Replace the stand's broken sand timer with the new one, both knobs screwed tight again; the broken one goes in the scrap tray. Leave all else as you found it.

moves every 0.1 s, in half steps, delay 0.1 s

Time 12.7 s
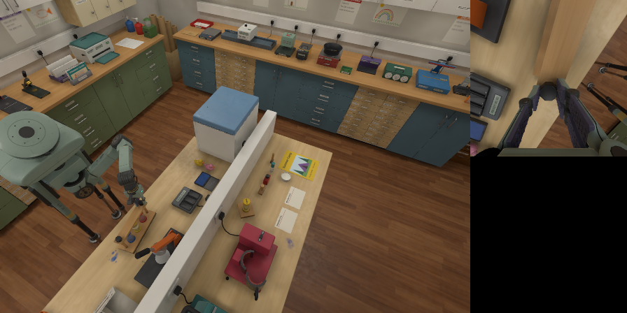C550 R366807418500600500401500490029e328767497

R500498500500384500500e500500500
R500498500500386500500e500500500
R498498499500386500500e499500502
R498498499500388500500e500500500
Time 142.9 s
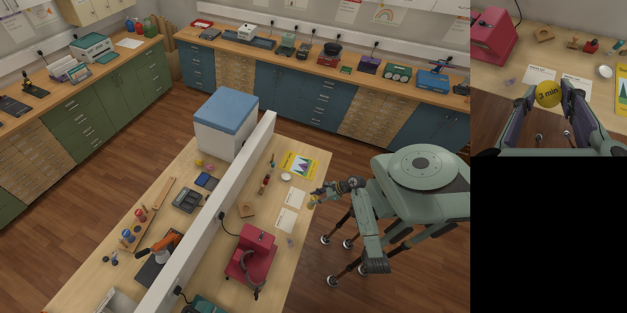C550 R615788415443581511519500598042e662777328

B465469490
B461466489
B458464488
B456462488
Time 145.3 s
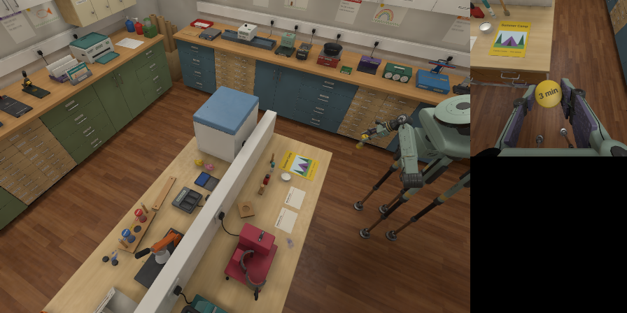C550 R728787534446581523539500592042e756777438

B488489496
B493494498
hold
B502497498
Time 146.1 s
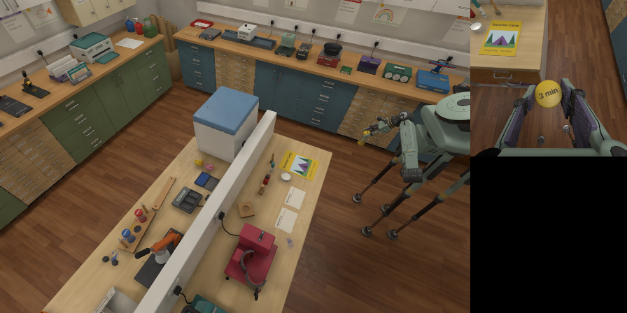C550 R733788543447581524542500591042e759777447

B520475486
B523471483
B526468480
B528464479
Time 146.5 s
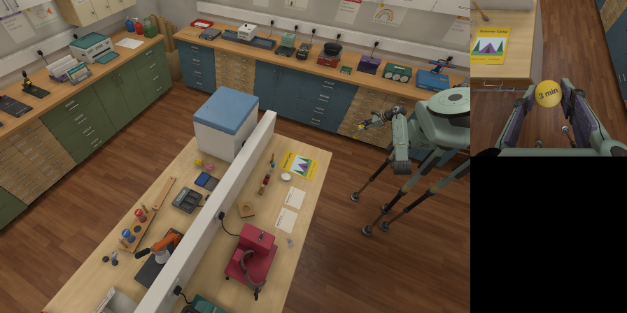C550 R728788560448581526545500589042e750777463

B531461477
B533459476
B534457475
B535456474
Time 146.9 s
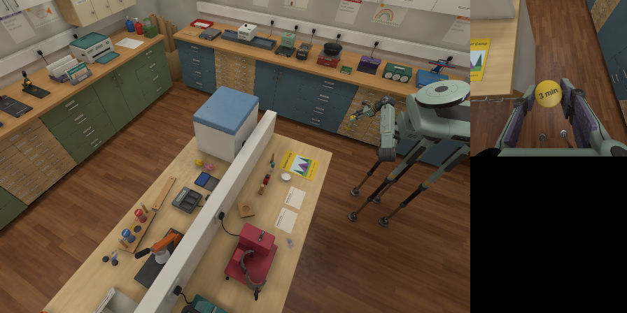C550 R722788587450581530551500586042e737777488

B536454473
B537454472
B536455473
B536454473
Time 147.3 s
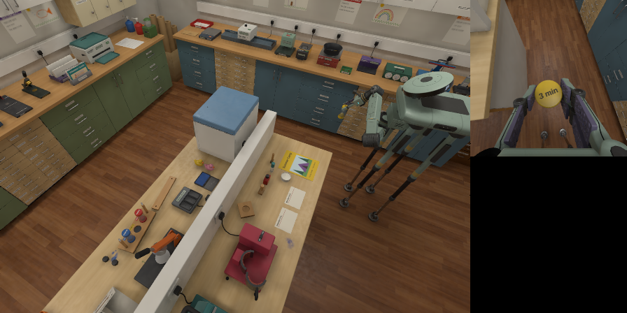C550 R717788618452581533558500582042e724777519

B535455474
B535457475
B533459476
B530463478
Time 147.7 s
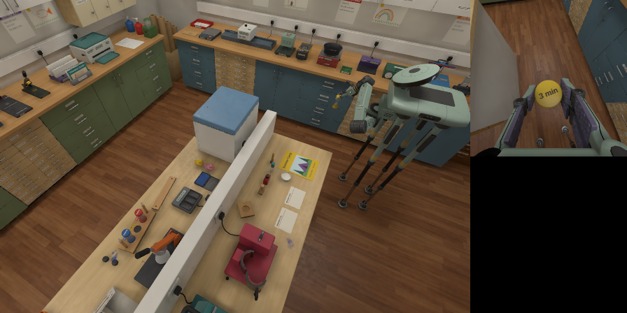C550 R714787650455581537564500577042e714777551

B528465479
B526468480
B524471482
B520475485
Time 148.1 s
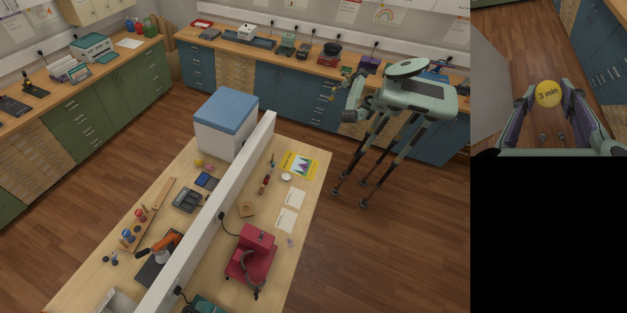C550 R714788676457581540568500573042e707777577

B517479488
B513484491
B510489493
B506493496
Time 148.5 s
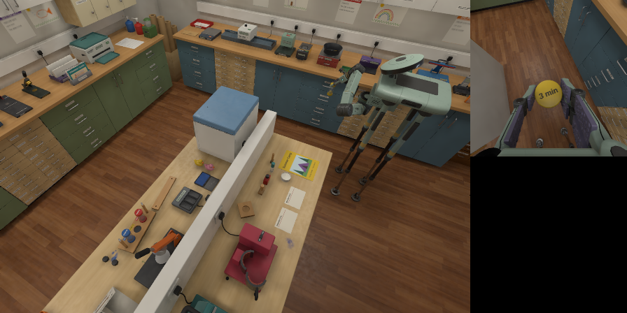C550 R714788692459581541571500570042e704777593

hold
B503499500
B506500501
B512499502
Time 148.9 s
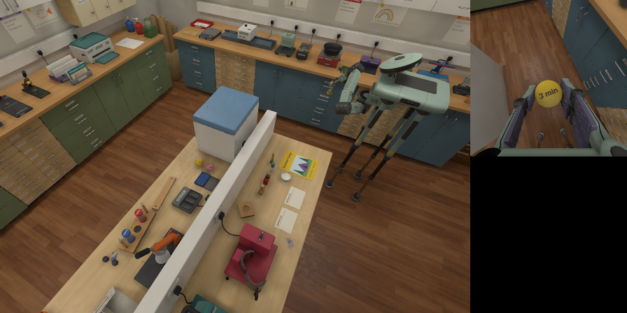C550 R714787695459581542572500570042e703777596

B517498502
B522497502
B526496503
B530496504
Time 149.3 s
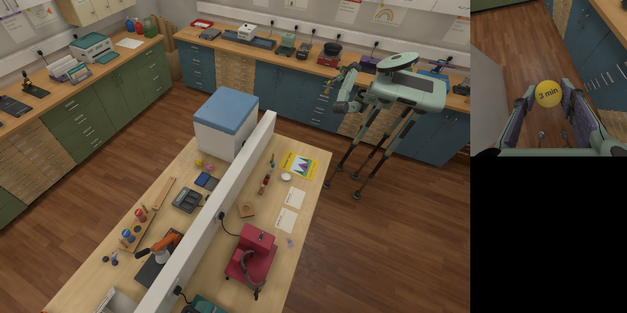C550 R709788698459581542571500570042e698777599

B534496504
B538495504
B542494505
B546494506
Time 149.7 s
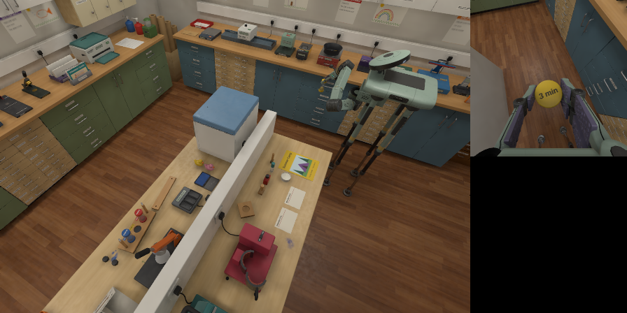C550 R697788705459581541570500571042e687777606

B550494506
B554494506
B558493507
B561492508
